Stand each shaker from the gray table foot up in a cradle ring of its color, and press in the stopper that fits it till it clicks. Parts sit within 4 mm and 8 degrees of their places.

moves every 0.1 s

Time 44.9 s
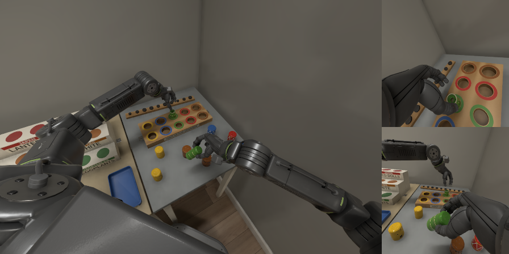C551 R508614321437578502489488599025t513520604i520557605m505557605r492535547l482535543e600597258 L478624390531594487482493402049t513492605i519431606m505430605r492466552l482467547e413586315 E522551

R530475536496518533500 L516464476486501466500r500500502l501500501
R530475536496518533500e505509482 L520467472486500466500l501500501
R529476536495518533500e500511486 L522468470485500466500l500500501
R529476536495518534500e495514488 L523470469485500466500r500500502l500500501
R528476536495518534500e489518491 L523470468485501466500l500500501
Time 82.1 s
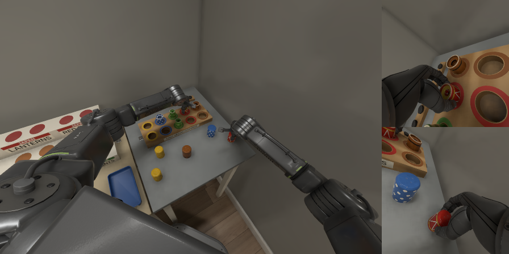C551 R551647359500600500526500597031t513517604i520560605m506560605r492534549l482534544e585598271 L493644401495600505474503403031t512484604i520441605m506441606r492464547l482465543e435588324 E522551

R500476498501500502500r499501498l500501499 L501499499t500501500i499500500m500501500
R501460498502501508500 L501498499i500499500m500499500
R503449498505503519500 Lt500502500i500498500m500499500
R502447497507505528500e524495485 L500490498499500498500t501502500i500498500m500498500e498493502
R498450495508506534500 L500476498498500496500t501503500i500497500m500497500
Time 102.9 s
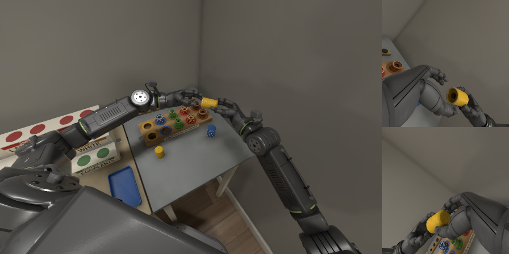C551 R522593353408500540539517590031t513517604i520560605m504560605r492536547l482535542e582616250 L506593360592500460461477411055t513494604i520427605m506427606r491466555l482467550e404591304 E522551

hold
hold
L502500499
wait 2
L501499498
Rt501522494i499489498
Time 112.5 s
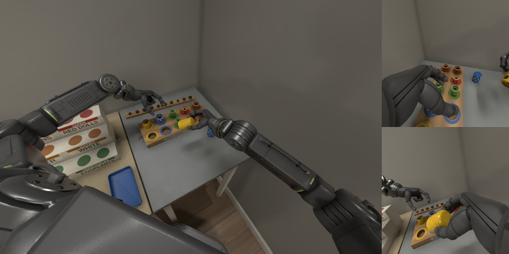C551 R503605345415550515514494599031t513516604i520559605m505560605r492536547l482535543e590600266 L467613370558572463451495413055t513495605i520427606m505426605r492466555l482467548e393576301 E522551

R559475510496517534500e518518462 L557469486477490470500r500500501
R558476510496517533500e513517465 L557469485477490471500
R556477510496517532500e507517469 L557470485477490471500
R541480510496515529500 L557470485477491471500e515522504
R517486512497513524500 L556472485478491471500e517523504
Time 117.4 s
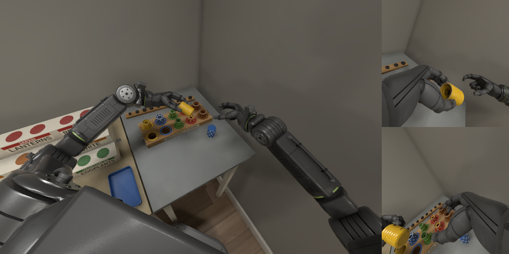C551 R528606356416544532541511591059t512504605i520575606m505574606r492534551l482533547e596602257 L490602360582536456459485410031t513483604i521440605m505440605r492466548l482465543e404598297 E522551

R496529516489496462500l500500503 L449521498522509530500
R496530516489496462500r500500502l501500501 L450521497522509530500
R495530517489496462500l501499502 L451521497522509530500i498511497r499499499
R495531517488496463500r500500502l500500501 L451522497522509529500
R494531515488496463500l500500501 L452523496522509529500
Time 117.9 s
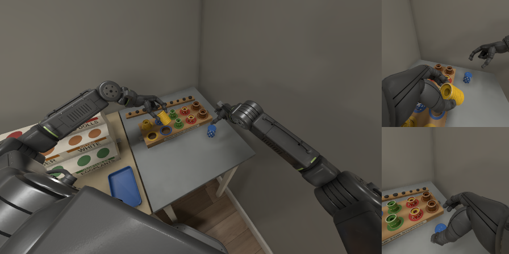C551 R527621363450585517539505592060t512503605i520576606m505575606r492534555l482533549e589591273 L468613360553578467452495413031t513483604i520440605m505440605r491465547l482465543e392584293 E522551

R495533513489496463500e460477535 L454524496522509529500
R495535509489496463500 L462528495522509529500
R495536505490496464500 L473535495521508529500
R497529502492497471500e459487520 L485539496520508528500
R498517499495498482500e475490512 L495540496519507525500
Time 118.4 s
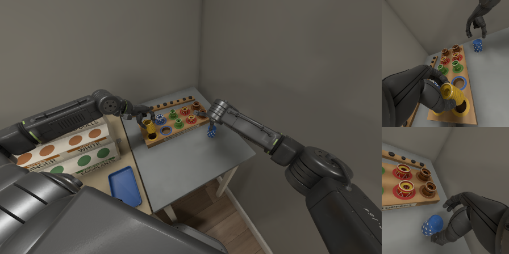C551 R527635366496600501536501593060t512503605i520576606m505575606r492534555l482533550e572584285 L454627360514599490443500418031t513483604i520440605m505440605r491465547l482465543e386574289 E522551

R500506499 L500531497515506519500
L502519497
L502507498504501505500
L500501498501500502500
hold
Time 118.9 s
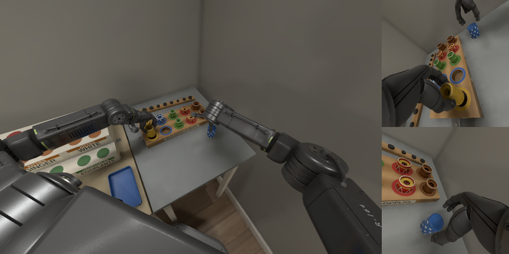C551 R527636366500600500535500594060t512503605i520576606m505575606r492534555l482533550e569582287 L454634359500600500439500420031t513483604i520440605m505440605r491465547l482465543e387578289 E522551

hold
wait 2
R501507498t500504500i500496500m500495500e497500501 L502504499502500501500
R501515499e495502500 L502508499504500502500
R501520499t500504500m500495500 L502512499
R501520499t500504500i500496500m500495500 L501513498
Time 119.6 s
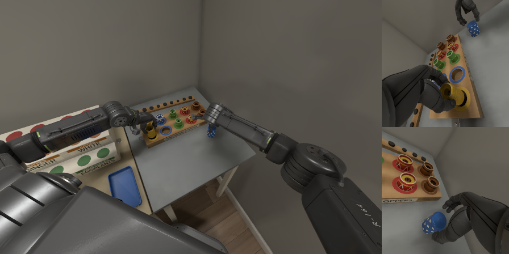C551 R527640366500600500535500594053t513506605i520572606m505571606r492534555l482533550e568583287 L454636360499600503439501420031t513483604i520440605m505440605r491465547l482465543e388580288 E522551

R501517498t500504500i500496500m500495500 L501513498501500501500
R501512498t500504500i500496500m500494500 L501513498
R501506499t500504500i500495500m500494500 L501511499
R501502499t500504500i500495500m500494500 L500509499
Rt500504500i500495500m500494500 L500506499
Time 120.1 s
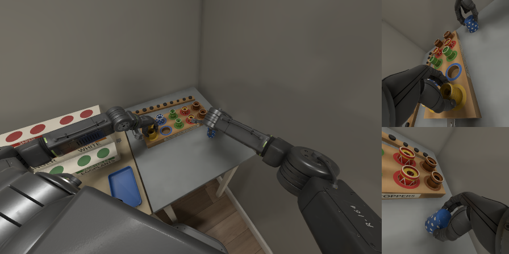C551 R527645366500600500535500594041t513511605i520566606m505563606r492534555l482533550e567585286 L454642360498600504439501420031t513483604i520440605m505440605r491465547l482465543e389584287 E522551

Rt500504500i500494500m500497500
Rt500499500i500494500m500500499
Ri500494500
Rt500506499i499497499m500496499
Rt501516497i499495498m500492498r500500498l500500498
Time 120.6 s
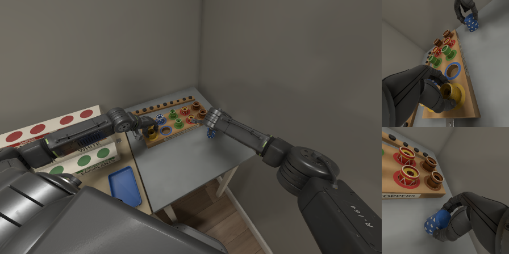C551 R527645366500600500535500594038t513510605i520560606m505561605r492534555l482533550e567585286 L454643360498600504439501420031t513483604i520440605m505440605r491465547l482465543e390585287 E522551

Rt501516498l501500498
Rt501516498i499494499m500493498r500500497
Rt501516498i499493499m500492498l501500498
Ri499492499r500500498
R501491498t501517497r500500498l500500498 Lt501489498i499506499m500505498
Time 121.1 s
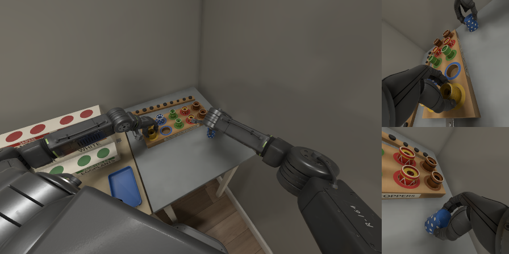C551 R527645366500600500535500594035t513513605i520561605m505560605r492534552l483533547e567585286 L454643360498600504439501420031t513483604i520440605m505440605r491465547l482465543e390585287 E522551

R501476498501500501500m500491497r500500498l500500498 Lt501500500i500501500m500501500
R502461498503501508500r499500498 L501498498t500501500i500499500m500499500
R503450498506502518500t501518497i499491498r499500498l500500498 L501497498t500501500i500498500m500498500
R504448496508503527500t501520496m499490497r500500498l500501498e543495487 L501489498499500499500t500501500i500497500m500497500
R506450493510504533500t501522495i499490497m499489496r500501498e546501481 L500476499498499496500t500502500i500497500m500497500
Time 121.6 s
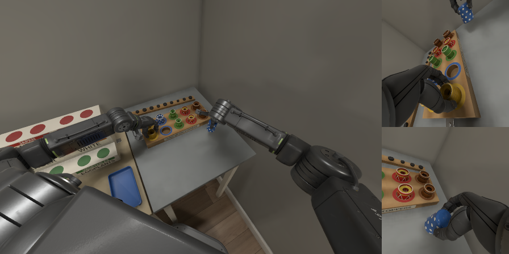C551 R527631366484599505537501593035t513513605i520561605m505560605r492534549l482533544e577583284 L454642360498600503439501420035t513486604i520438606m505437605r491465547l482465543e389584287 E522551

R506456489510504535500e545507475 L499464500493497490500t500507500i500492500m500492500r500500502l500501503
R506462485511504536500l500501499 L499458500487495482500t500511500i500488500m500488500r500501503
R505466482511503536500i498490498r500501499 L505457501481493476500m500490500r500501507l500502505
R505469481511504536500 L514458502479492472500r500501505l500501503
R505470481510504536500 L526461503478492470500t500502500l500500503
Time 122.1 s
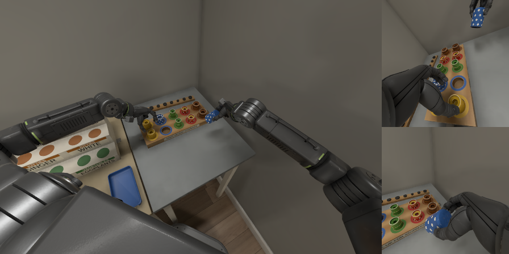C551 R528614362440577521540506591035t513513605i520561605m504560605r492535547l482535543e593588272 L456626360522596486446500416058t513496605i520426606m505425605r491466553l481467547e386574290 E522551

R505471481510504536500 L536464503478492470500r500500502l501500501
R504471481511504536500 L543466503477492470500r500500502l501500501
R504472481511504536500e509527464 L546467503478492470500l501500501
R503472481511504536500 L547468503478492470500l500500501
R501472481511504536500 L547469502478491470500l500500501
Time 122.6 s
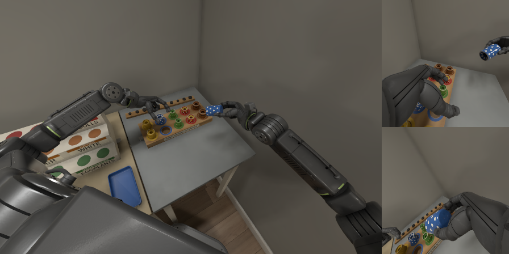C551 R528601355413535535541513590035t513513605i520561605m504560605r492535547l482535543e599599258 L474612361562570463455493411059t513497605i520425606m505425605r491466555l482467549e394586294 E522551

R494477486510503532500 L548470502478491470500
R484485495508502526500 L548470502478491470500
R481492502505502517500 L548470501478492470500
R486497503 L548471501478492470500
R493499501501501504500 L545475498480493474500
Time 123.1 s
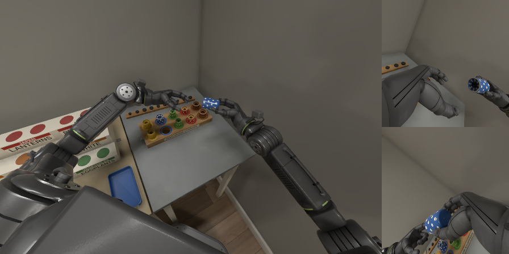C551 R523593353408501540539517590035t513513605i520561605m504560605r492535547l482535543e590610252 L494598362587524457460482410059t513497605i520425606m505425605r491466555l482467549e406599298 E522551

L541482494485494479500
L532490491490496486500
L519495493
R500499499
hold
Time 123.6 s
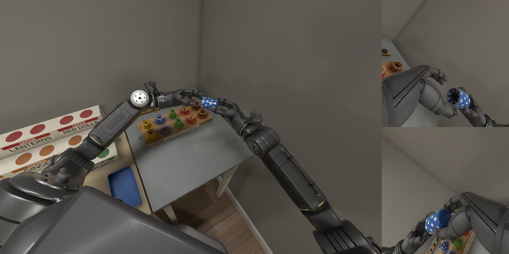C551 R522593353408500540539517590035t513513605i520561605m504560605r492535547l482535543e589611252 L506593360592500460461477411059t513497605i520425606m505425605r491466555l482467549e412605298 E522551

hold
hold
L508501494500500500500t500498500i500502500m500503500
L515502490499500499500t500495500i500504500m500505500
L519501488m500505500
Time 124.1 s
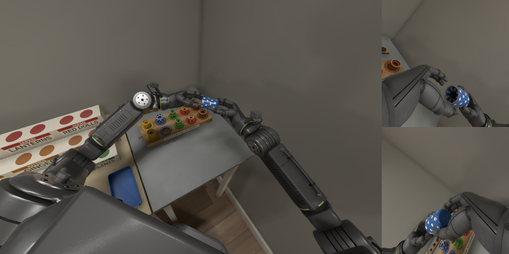C551 R522593353408500540539517590035t513513605i520561605m504560605r492535547l482535543e589611252 L509593359592499460461476411054t513494605i520428606m505428605r491466555l482467549e413605298 E522551

L518500490t500495500i500504500m500505500
L513499493t500496500i500504500m500505500
L508499496t500496500i500504500m500505500
Lt500496500i500505500m500505500
Rt500521495m501489496r499501500 Lt500496500i500505500m500505500
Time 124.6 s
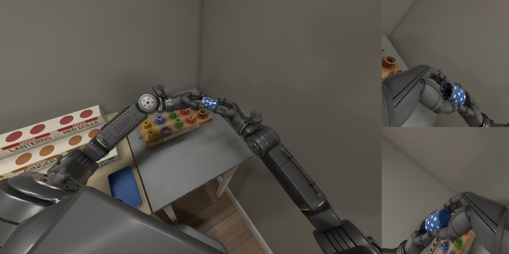C551 R522593353408500540539517590035t513513605i520561605m504560605r492535547l482535543e589611252 L513593357592499460461476411041t513488605i520434606m505435605r491466555l482467549e415606299 E522551

Lt500496500i500505500m500505500
Lt500496500i500506500m500501500
Lt500501500i500506500
Lt500497499i499502499m500503499
Lt501488498i499505499m500507498r500500498l500500499
